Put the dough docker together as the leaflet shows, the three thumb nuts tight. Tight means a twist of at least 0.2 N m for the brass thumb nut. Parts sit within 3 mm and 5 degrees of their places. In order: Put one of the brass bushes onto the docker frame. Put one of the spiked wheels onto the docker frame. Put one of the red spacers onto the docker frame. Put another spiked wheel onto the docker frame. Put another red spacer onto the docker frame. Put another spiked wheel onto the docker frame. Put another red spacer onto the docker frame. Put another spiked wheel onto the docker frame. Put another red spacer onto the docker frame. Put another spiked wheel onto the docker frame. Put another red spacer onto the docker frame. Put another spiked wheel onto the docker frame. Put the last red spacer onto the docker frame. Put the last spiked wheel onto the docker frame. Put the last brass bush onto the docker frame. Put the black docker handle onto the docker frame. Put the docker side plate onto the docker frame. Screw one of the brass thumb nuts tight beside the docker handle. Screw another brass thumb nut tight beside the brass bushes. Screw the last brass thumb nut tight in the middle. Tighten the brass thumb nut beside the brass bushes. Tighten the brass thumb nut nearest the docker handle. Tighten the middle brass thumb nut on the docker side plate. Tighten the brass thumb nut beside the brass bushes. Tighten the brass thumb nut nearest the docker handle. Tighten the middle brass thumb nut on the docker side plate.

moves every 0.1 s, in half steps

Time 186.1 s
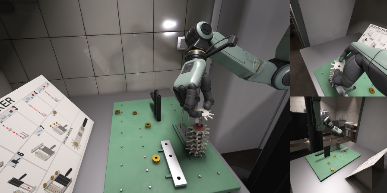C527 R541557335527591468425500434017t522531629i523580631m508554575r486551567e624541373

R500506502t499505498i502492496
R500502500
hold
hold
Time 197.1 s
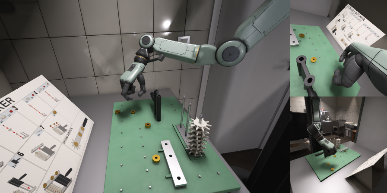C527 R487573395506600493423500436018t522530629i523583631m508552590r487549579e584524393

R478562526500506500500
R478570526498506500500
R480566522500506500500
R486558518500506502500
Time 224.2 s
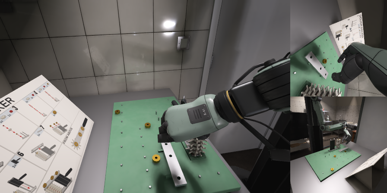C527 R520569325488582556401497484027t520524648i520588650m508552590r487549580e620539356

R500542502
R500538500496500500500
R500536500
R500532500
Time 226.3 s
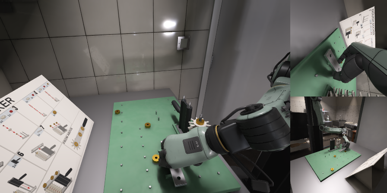C527 R520593325489584553401497485019t520530648i520584649m508552589r487548579e622540358

Rt500496501i500503501m500500501r500500501
R500500500
hold
Rt500503500i500497500
Rt500506500i500494500
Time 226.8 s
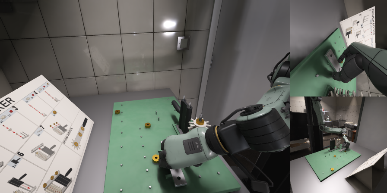C527 R520594325489584553401497485023t519527649i520586650m508552590r487548580e622540358

Ri500494500
Rt500506500i500494500
Rt500501499i500497499
Rt501507498i501492498m500500499r500500499
Rt501514496i502486496m500499496r500500496
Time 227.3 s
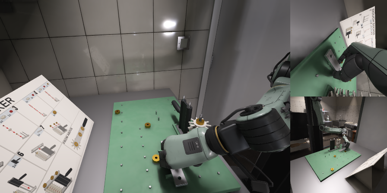C527 R520594325489584553401497485016t519531649i520581650m508552589r487548579e622540358

Rt501513497i502488497
Rt501508499i501493499m500500496r500500496
Rm500500496r500500497
Rm500500496r500500497
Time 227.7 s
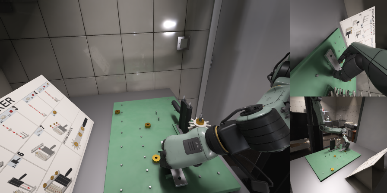C527 R520594325489584553401497485015t519532649i520581650m508552584r487549574e622540358

Ri501492498m500500496r500501497
hold
R500496500m500500496r500501497
R500482500
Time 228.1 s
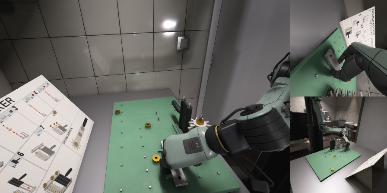C527 R520593325489584553401497485015t520532649i520580650m508552580r487550571e622540358

R500462500m500501497r500501497
R500434502
R500412500t500509498m500502499r500501498
R500398500t500511497i501490498m500501499r500501499
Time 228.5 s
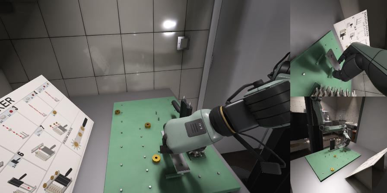C527 R520577325489584553401497485016t520532649i520580650m508553577r486551568e622540358

R502392502t500512497i501489497
R506398516t501514497i502487497
R514408532t501515496i502485496
R526430558t501517496i502484496
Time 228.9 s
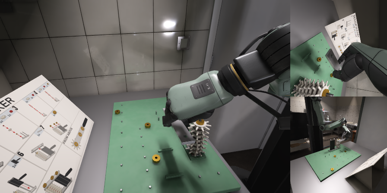C527 R522556330488584553401496484015t520533649i520580650m508554576r486551567e620539357

R536450576
R538470580
R532482570
R520498544502500500500
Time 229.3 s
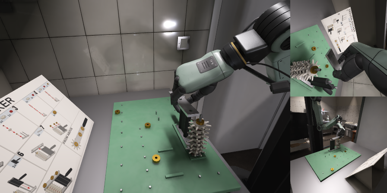C527 R530550346488584553401496484015t519533649i520580650m508554576r486551567e628541365

R510510522
R504512510
R502506506
hold
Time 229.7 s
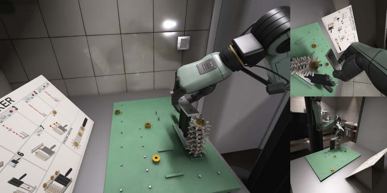C527 R530552348489584553401497484015t519533649i520580650m508554576r486551567e631542367

hold
hold
hold
R512502500
R524502504502500502500
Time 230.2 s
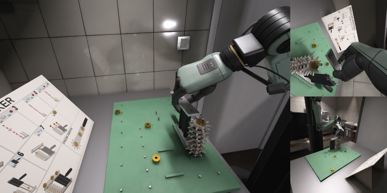C527 R531552348489584553401496484015t519533649i520580650m508554576r486551567e632542367

R532500506504500504500
R534500506504502504500
R528504504504502502500
R518508502504500500500
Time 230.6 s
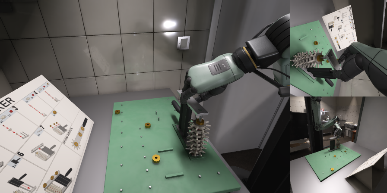C527 R538553350487582556401494485015t519533649i520580650m508554576r486551567e638542371

R508508500
R502506500500500500500
hold
hold
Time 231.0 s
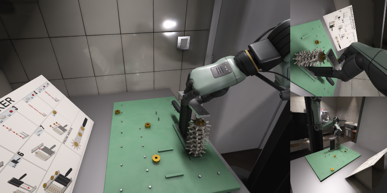C527 R539554350486581556401494485015t519533649i520580650m508554576r486551567e639542372

hold
R500502500
R500506500
R502508500
R502508500
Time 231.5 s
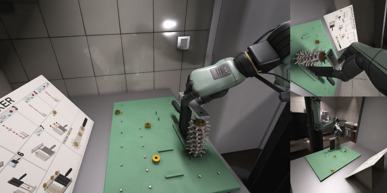C527 R539555350487582556401494485015t519533649i520580650m508554576r486551567e640542372

R500510500
R500510500
R500510500
R500510500502502500500
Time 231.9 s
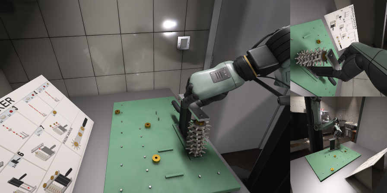C527 R539558350487582556401494485015t519533649i520580650m508554576r486551567e641542373

R500508500
R500508500
R500508500
hold
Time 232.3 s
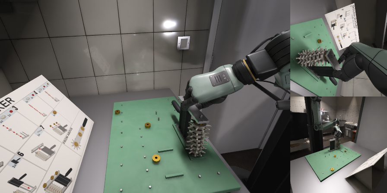C527 R539560350487581557401495486015t519533649i520580650m508554576r486551567e641542373

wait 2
R500498500t500508498i501491498
Rt501500500i500499500
R500496500t500499500i500501500
R500492500
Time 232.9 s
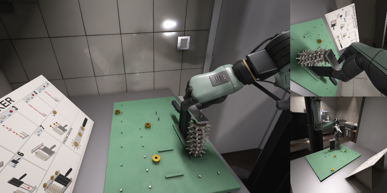C527 R539559350487581557401495485018t520531649i520582650m508554576r486551567e641542373

R502482500t499500500i500501500
R502472500t500499500i500501500
R500466500t500497500i500502500m500499502r500499502
R498468500m500499507r500498506
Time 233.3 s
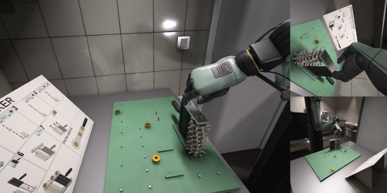C527 R539554350487581557401494485019t519530649i520583650m508553576r487551568e639542372

R500480500r500499506
Rm500500507r500499507
Rm500500506r500499506
Rm500500506r500499505
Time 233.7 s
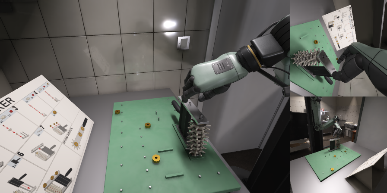C527 R539552350487581557401494485021t519528649i520584650m508552586r487549577e638542371

Rm500500502
Rt500496501i500506501m499500504
Rt500483502i500518502m499502523
Rt500469501i503530501m498525550
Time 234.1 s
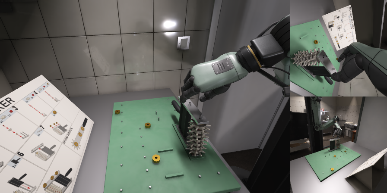C527 R539552350487581557401495485030t519523650i520592652m508551596r487549579e638542371

Rt500466498i506531498m500565554r500500501
Rt500476496i507522496m501562534
Ri508510498m502546510
Ri505504499m501519501
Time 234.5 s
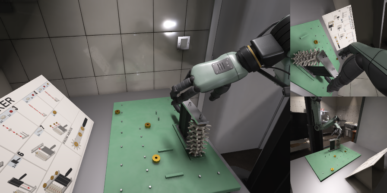C527 R539552350487581557401495485115t519488648i529624650m508620650r487549580e638542371

Rm501509500
hold
Rt500507501i500498500m500499499
R494496498498500500500t500510502i500495501m500495500
